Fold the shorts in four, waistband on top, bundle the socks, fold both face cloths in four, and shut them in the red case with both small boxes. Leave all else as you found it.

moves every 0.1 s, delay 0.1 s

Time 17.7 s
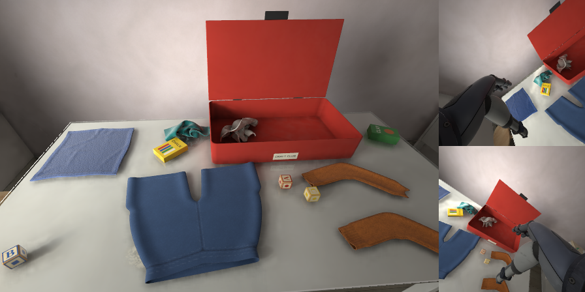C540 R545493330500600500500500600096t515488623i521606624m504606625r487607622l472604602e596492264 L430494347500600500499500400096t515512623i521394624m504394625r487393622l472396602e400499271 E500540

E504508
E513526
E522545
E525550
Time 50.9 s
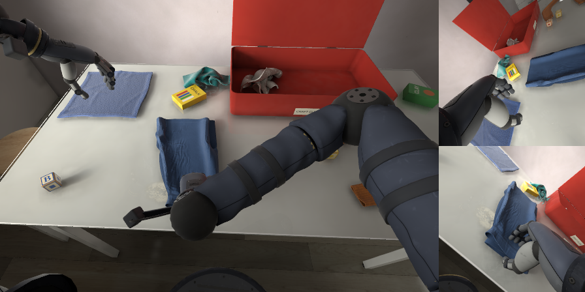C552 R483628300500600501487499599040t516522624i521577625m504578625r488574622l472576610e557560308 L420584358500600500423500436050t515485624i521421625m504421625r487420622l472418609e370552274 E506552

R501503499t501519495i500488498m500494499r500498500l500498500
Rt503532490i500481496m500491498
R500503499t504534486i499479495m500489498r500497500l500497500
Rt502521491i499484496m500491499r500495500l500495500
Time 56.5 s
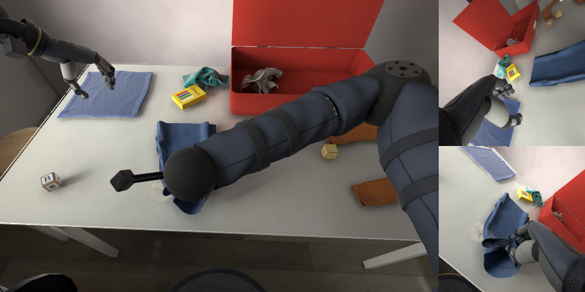C552 R483610305500600497486503599000t519547621i524559626m503553624r488550622l472552610e562549308 L420584358500600500423500436050t515485624i521421625m504421625r487420622l472418609e370552274 E506552

R499486518498500501500
R499486519498499501500
R499488519497499500500
R499490520497499500500
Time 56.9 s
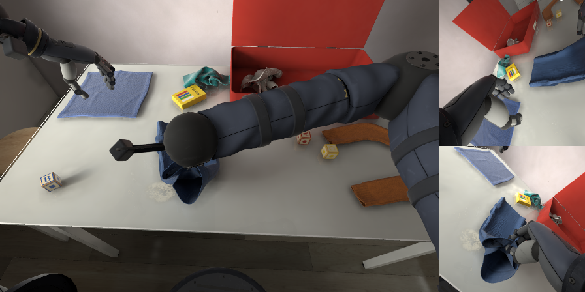C552 R482603313499600493484507598000t519547622i524560626m503553624r488550622l472552610e566545308 L420584358500600500423500436050t515485624i521421625m504421625r487420622l472418609e370552274 E506552

R499491520497499501500
R499492521498499501500
R499493522498499500500
R499494522497499500500
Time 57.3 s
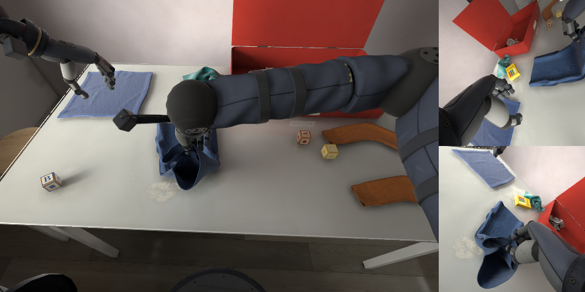C552 R482599322499599489482511598000t519547622i524560626m503553624r488550622l472552610e568544307 L420584358500600500423500436050t515485624i521421625m504421625r487420622l472418609e370552274 E506552

R498495522497499500500
R499497522497499500500
R499499521497499501500
R499500521497499501500
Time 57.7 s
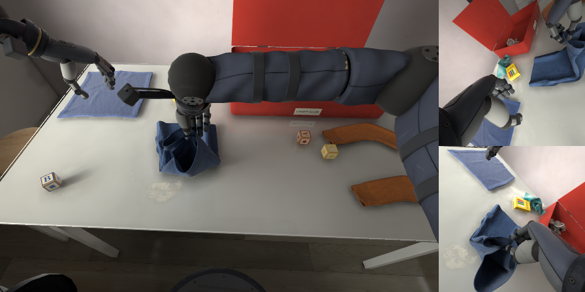C552 R481597330500599485481515597000t519547622i524560626m503552624r488550622l472552610e567544308 L420584358500600500423500436050t515485624i521421625m504421625r487420622l472418609e370552274 E506552

R499500519498499500500
R499501517498499500500
R499501514498499500500
R500501512
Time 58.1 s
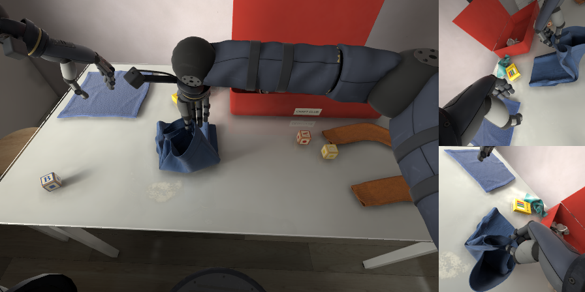C552 R480598339500598480479519596000t519547622i524560626m503552624r488550622l472552610e566545308 L420584358500600500423500436050t515485624i521421625m504421625r487420622l472418609e370552274 E506552

R500501509499500501500
R500501506
hold
hold
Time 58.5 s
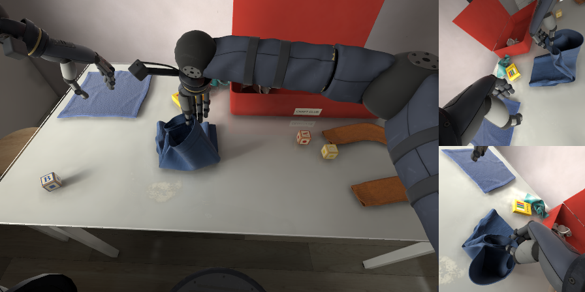C552 R480598343499598478479521595000t519547622i524560626m503552624r488550622l472552610e565546308 L420584358500600500423500436050t515485624i521421625m504421625r487420622l472418609e370552274 E506552

hold
hold
hold
hold
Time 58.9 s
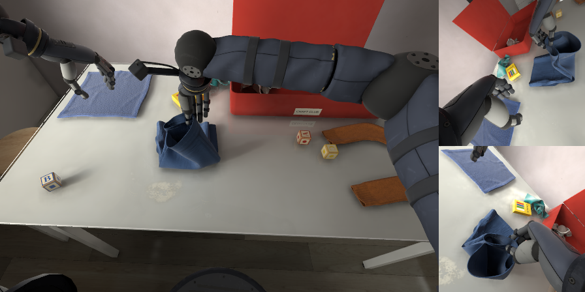C552 R480598344499598478479521595000t519547622i524560626m503552624r488550622l472552610e565546308 L420584358500600500423500436050t515485624i521421625m504421625r487420622l472418609e370552274 E506552

hold
hold
hold
R499500502499499500500
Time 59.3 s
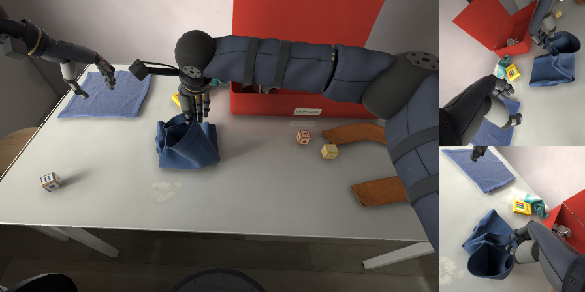C552 R480598344499598478479521596000t519547622i524560626m503552624r488550622l472552610e565546308 L420584358500600500423500436050t515485624i521421625m504421625r487420622l472418609e370552274 E506552

R499500505
R499501508
R499502510499499500500
R499503512498499500500
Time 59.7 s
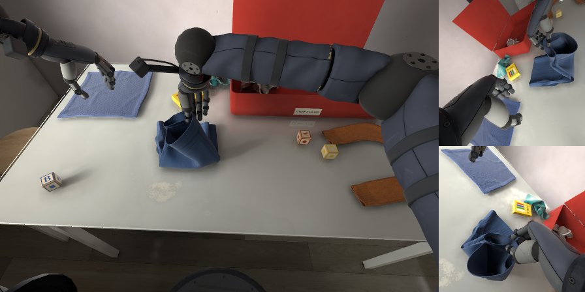C552 R480598345499597477478522595000t519547622i524560626m503552624r488550622l472552610e564546308 L420584358500600500423500436050t515485624i521421625m504421625r487420622l472418609e370552274 E506552

R499504514498499500500
R499505516498499500500i495473488
R499507517498499500500
R500510516498499500500
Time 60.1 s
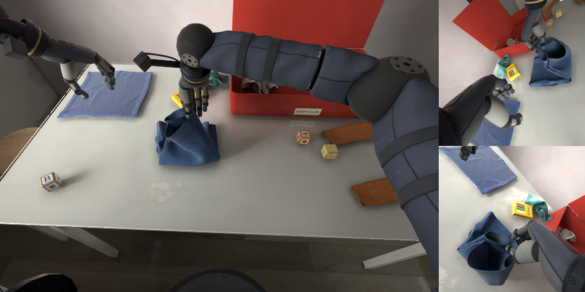C552 R479600352500597474477525594000t519547622i524560626m503552624r488550622l472552610e560548308 L420584358500600500423500436050t515485624i521421625m504421625r487420622l472418609e370552274 E506552

R500512514m502491496
R500514513499500500500
R500516512
R500518511499499500500
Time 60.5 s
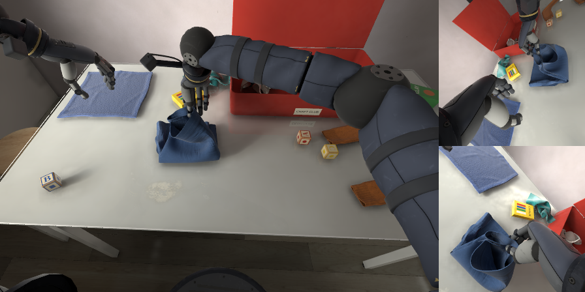C552 R479605358500596472476527593000t519547622i524559627m504552624r488550622l472552610e556551309 L420584358500600500423500436050t515485624i521421625m504421625r487420622l472418609e370552274 E506552

R500518511499499500500
R500519509498500500500
R500518508497501500500
R500516508497502500500
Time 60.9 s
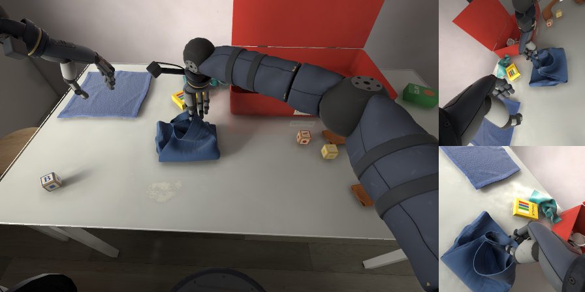C552 R479614362500595469476530592000t519547622i524559627m505552624r488550622l472552610e552555308 L420584358500600500423500436050t515485624i521421625m504421625r487420622l472418609e370552274 E506552

R500514507497502499500
R500512505497502499500
R500510503497502499500
R500508502
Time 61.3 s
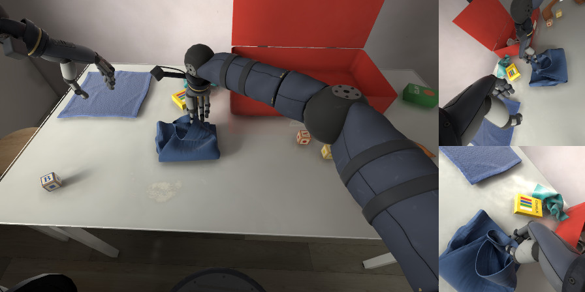C552 R479620365500593464478535591000t519547622i524559627m505552624r488550622l472552610e547559308 L420584358500600500423500436050t515485624i521421625m504421625r487420622l472418609e370552274 E506552

R500505502499501500500
R501503501
hold
hold
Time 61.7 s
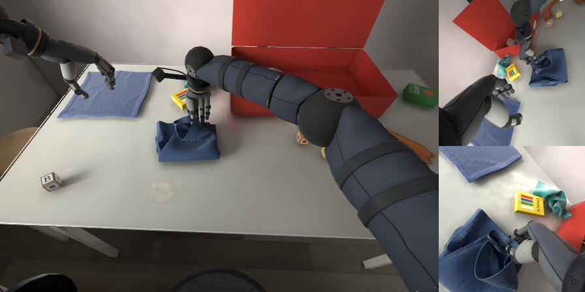C552 R479622365500593463480537591000t519547622i524559627m505552624r488550622l472552610e544560307 L420584358500600500423500436050t515485624i521421625m504421625r487420622l472418609e370552274 E506552

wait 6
Rt502531480
R500500500499500500500t500519489i496482492m500497497r500504500l499505500
Rt497497499i497497497m499507500r500511500l499509500
Rt496482502i498506498m499513501r500515500l500516500
Rt496479503i499506499m500514502r500511499l501512500
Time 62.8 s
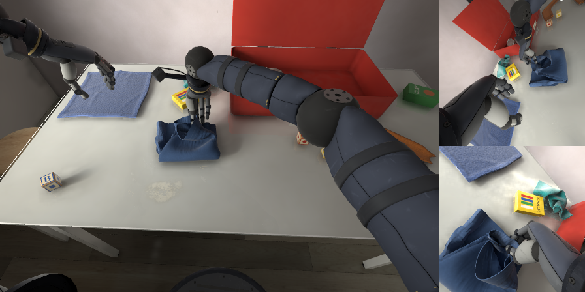C552 R479622365500593462480537591000t518546621i522560626m504554623r488554622l472556610e544560307 L420584358500600500423500436050t515485624i521421625m504421625r487420622l472418609e370552274 E506552

Rt497480503i500507500r500507500
Rt499493501m500503500l500503500
Ri500501500r500502500
Rt501502500m500499500
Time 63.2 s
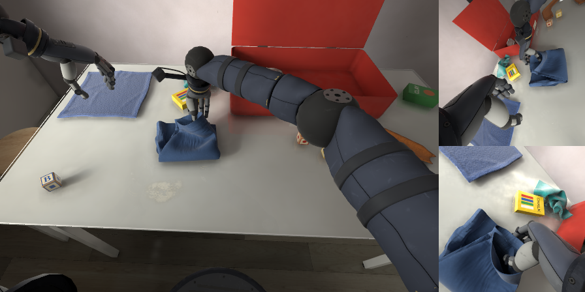C552 R479622365500592462480537591028t514525624i521567625m504567625r487566622l473568610e544560307 L420584358500600500423500436050t515485624i521421625m504421625r487420622l472418609e370552274 E506552

hold
Rt501505499r500496500l500496500
Rt501510498i500497499m500498499
Rt501512497i500495499m500497499
hold
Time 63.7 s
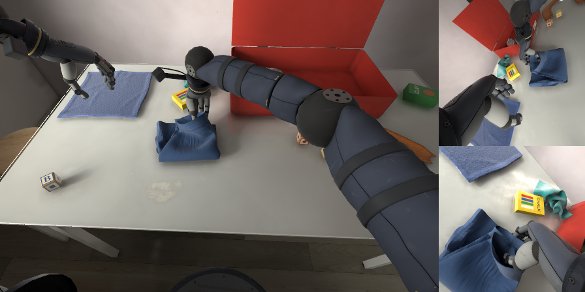C552 R479622365500592462480537591023t515529624i521567625m504567625r487565622l472567610e544560307 L420584358500600500423500436050t515485624i521421625m504421625r487420622l472418609e370552274 E506552

R500499500501500500500t500504499i500498500m500499500
R500498502502500500500t499497501i500501500m500501500r500501500l500501500
R500496504503500500500t499491503i500504501m500503501r500504500l500503500
R500495506504500500500t499488503i500504501m500503501r500505500l500505500
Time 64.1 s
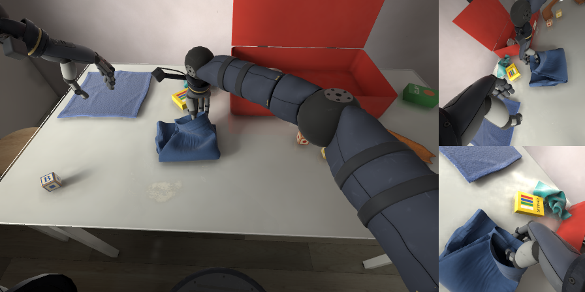C552 R479621366500593463480536591011t516538622i521563624m504564624r488563621l472565610e544560307 L420584358500600500423500436050t515485624i521421625m504421625r487420622l472418609e370552274 E506552

R500492506506500500500i500503501
R501489506507500500500
R502484506508500500500t500494500i500506500m500506500r500505500l500505500
R503477504509500500500t500493500i500507500m500507500r500507500l500507500
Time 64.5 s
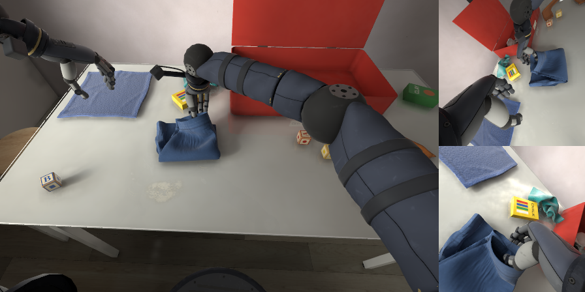C552 R479618369500596471480529594025t515527625i521567625m504567625r487568622l472570610e546558308 L420584358500600500423500436050t515485624i521421625m504421625r487420622l472418609e370552274 E506552

R503471502509500500500t500495500i500504500m500504500r500504500l500504499
R505469500508500500500t500490500i500510500m500510500r500510500l500509499
R506472499507500500500t500488500i500511500m500512500r500511500l501508500e516487501
R508477498505499500500m500510500
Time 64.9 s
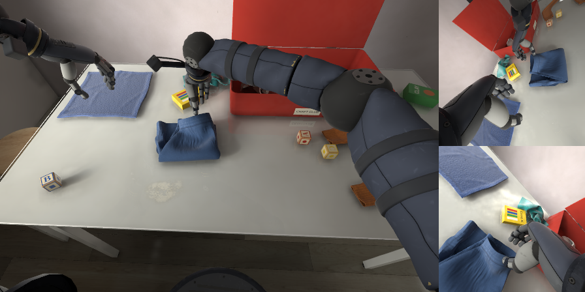C552 R481607370500599483480517597040t515519625i521575625m504575625r487575622l472577609e552551309 L420584358500600500423500436050t515485624i521421625m504421625r487420622l472418609e370552274 E506552

R510481497503498500500l500503500
R512483495502498500500l499503500
R514483493502498500500i500501500
R517484492502497500500
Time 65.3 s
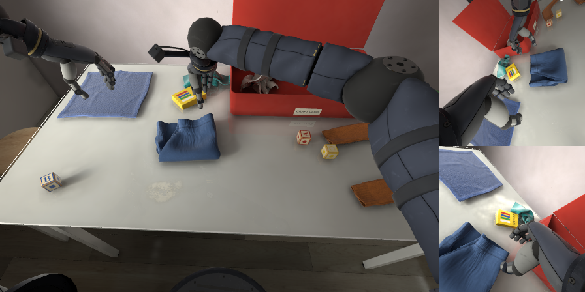C552 R485599369500599489478511597060t515509625i521584625m504584625r487584622l473585609e560547308 L420584358500600500423500436050t515485624i521421625m504421625r487420622l472418609e370552274 E506552

R519484491502497500500
R521486489502498500500
R523487488502498500500
R525488487501498500500
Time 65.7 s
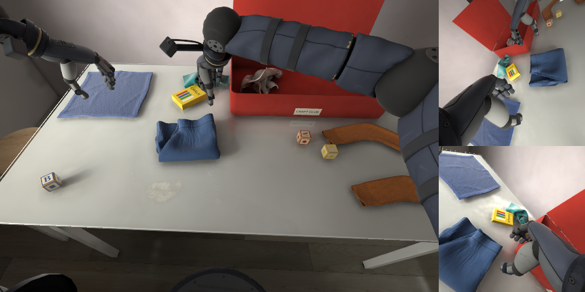C552 R492592365501600493474507596060t515509625i521584625m504584625r487584622l472587609e570544307 L420584358500600500423500436050t515485624i521421625m504421625r487420622l472418609e370552274 E506552

R527488485501498500500
R529490483502498500500
R531491482502498500500
R533492480502497501500
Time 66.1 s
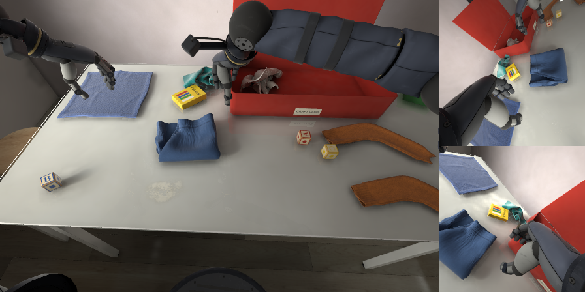C552 R504587359501600496471504596060t515509625i521584625m504584625r487584622l472587609e584541303 L420584358500600500423500436050t515485624i521421625m504421625r487420622l472418609e370552274 E506552

R534493479
R532496481501498500500
R528497483501498499500
R524498485501498500500
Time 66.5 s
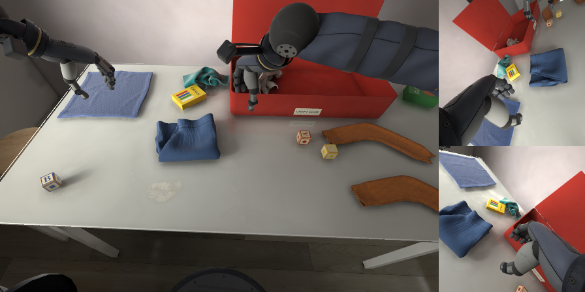C552 R517584351500600499468501595060t515509625i521584625m504584625r487584622l472587609e600540296 L420584358500600500423500436050t515485624i521421625m504421625r487420622l472418609e370552274 E506552

R520499487501499500500
R515500490
R510500494
hold
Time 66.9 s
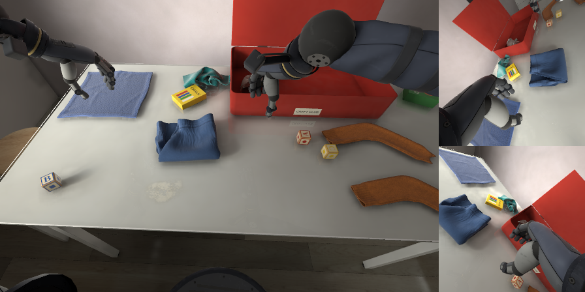C552 R526584346500600501467499594060t515509625i521584625m504584625r487584622l472587609e608541289 L420584358500600500423500436050t515485624i521421625m504421625r487420622l472418609e370552274 E506552

hold
hold
hold
R503499498 L505500498500499500500t500507500i500493500m500494500r500494500l500493500
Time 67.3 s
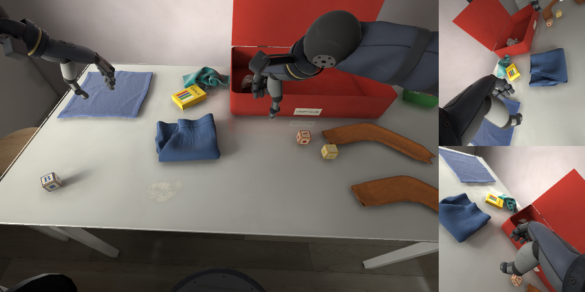C552 R527584345500600500467500594060t515509625i521584625m504584625r487584622l472587609e610541288 L420584358500600500423500436050t515485624i521421625m504421625r487420622l472418609e370552274 E506552

R506497497 L511500496500497500500t500509500i500492500m500492500r500492500l500492500
R510495496500501500500 L517500493501495500500
R513494495500502500500 L521500491501494500500t500503500
R516493494500503500500 L526502489501492500500
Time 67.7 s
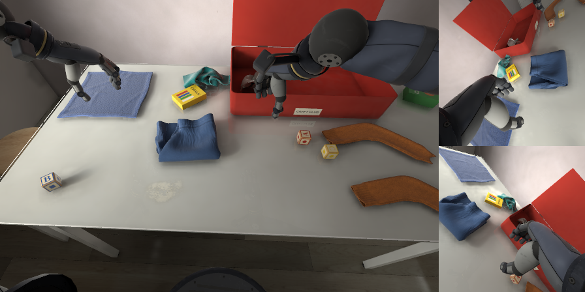C552 R530583344500600500467500594060t515509625i521584625m504584625r487584622l472587609e611541287 L424584357500600501425500433064t515493624i521414625m504414625r487413622l472411609e370552273 E506552

R519492493500503500500 L531503488501491499500
R522491492500504500500 L536504486502489499500
R524491491500504500500 L538506485502488499500
R524491490500504500500 L538508485502487499500
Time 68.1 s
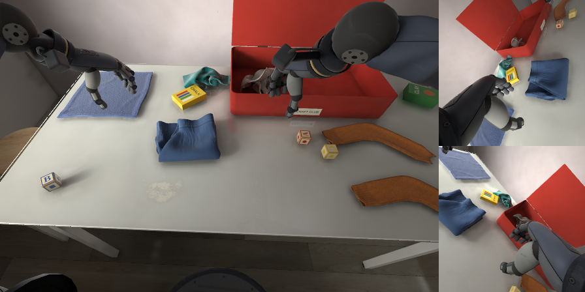C552 R537580341500600500472500596060t515509625i521584625m504584625r487584622l472587609e617540281 L437585352501600502435502424066t515494624i521413625m504413625r487412622l472410609e370552273 E506552

R524490491500504500500 L536509486501487499500
R523490492500505500500 L535511487501487499500
R523491492499505500500 L532512488501487499500e511502519
R522492492499504500500 L530513489501487499500e513501521
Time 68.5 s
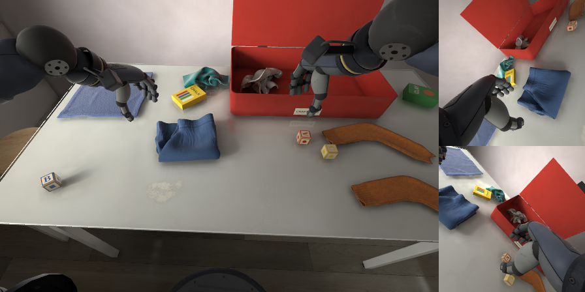C552 R548576337500600501478499598060t515509625i521584625m504584625r487584622l472587609e623539273 L452589346501600505450505413066t515494624i521413625m504413625r487412622l472410609e373553279 E506552

R521492492500504500500 L528514490502487499500e515506522
R521493492500504500500 L525515491502487499500e518510523
R520493493500504500500 L523516492501487499500e518508523
R520493493500504499500 L521517494501487499500e520510523
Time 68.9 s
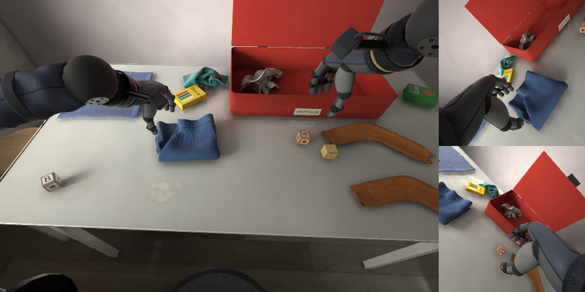C552 R557572334500600500484500599060t515509625i521584625m504584625r487584622l472587609e628539266 L464595342501600508468507406066t515494624i521413625m504413625r487412622l472410609e379556288 E506552

R520493494500504499500 L519517495502487499500
R519494494499505500500 L516518495502488499500
R518495493499505500500 L513519496502489499500
R517495494500504500500 L512524497502490500500
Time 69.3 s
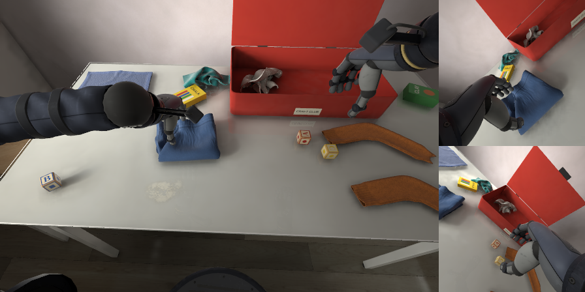C552 R565569331500600500491500600060t515509625i521584625m504584625r487584622l472587609e631539259 L472602339501599510486510402066t515494624i521413625m504413625r487412622l472410609e388560297 E506552

R516495495500504500500 L511529498501492500500
R515496495500504500500 L508531498501494500500
R512496496500503500500 L506529498501495500500e511516504
R509497497500502500500 L504525498501495500500e509513503
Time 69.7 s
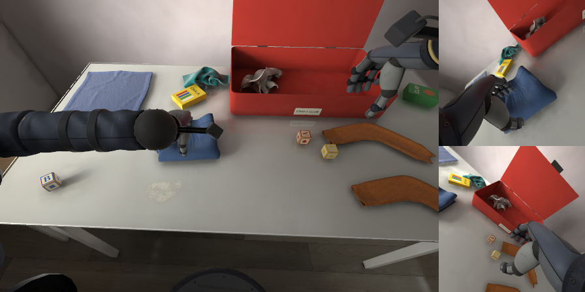C552 R572567329500600500497500600060t515509625i521584625m504584625r487584622l472587609e633540254 L477614338500599512498512401066t515494624i521413625m504413625r487412622l472410609e395568301 E506552

R508498498500502500500 L503521499501496500500e508511502
R506499498500502500500 L502517500501497500500
R504499498 L501512500501498500500
R502499499 L500506500
